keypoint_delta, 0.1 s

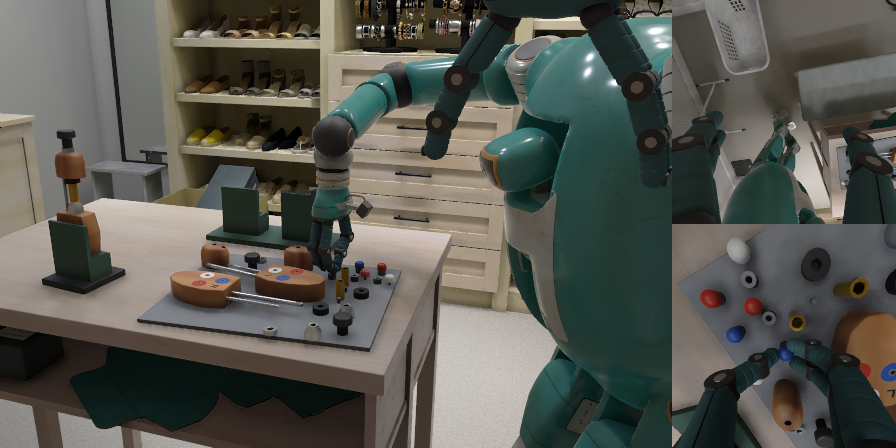R -4 426 1085, 0 100 1, -59 1 -81, 8, tips 0 -13 145, 12 11 146, -12 13 146. L 139 83 426, 1 100 0, -85 1 52, 126, tips 0 75 145, 12 -74 147, -12 -74 147. Base. Camera 466, 0 31 95, 100 0 0

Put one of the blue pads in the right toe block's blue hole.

R499480500493501492503501506t500507498i500496498m500493498 L500500500
